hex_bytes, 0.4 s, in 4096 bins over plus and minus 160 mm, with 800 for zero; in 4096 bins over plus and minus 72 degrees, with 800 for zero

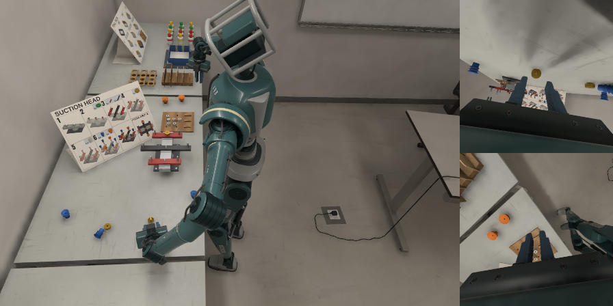R -104 926 1438, -1 100 -1, 94 1 -34, 14. L -232 1071 603, -25 59 77, -95 0 -30, 37. Base. Camera 1970, 5 72 69, 100 -7 0

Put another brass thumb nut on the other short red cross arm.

800800800800800800DF47F180CA127EC805803A9A800800800
